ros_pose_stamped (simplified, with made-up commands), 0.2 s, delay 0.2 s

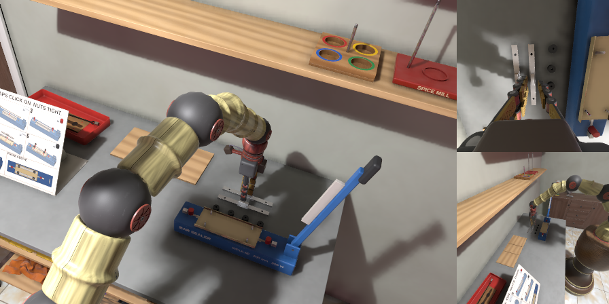R 749 -75 71, -1 0 -100, -100 -8 1, 24. Base. Camera -122 -318 1081, 69 26 -68, 43 -90 9
pose: {position: {x: 0.7493, y: -0.0753, z: 0.0715}, orientation: {x: 0.734, y: -0.679, z: -0.002, w: 0.002}}
gripper: {position: 0.0238}
base: {forward: 0.0000, left: 0.0000, turn_left: 0.000}

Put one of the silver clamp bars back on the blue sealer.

pose: {position: {x: 0.7496, y: -0.0752, z: 0.0558}, orientation: {x: 0.734, y: -0.679, z: -0.002, w: 0.003}}
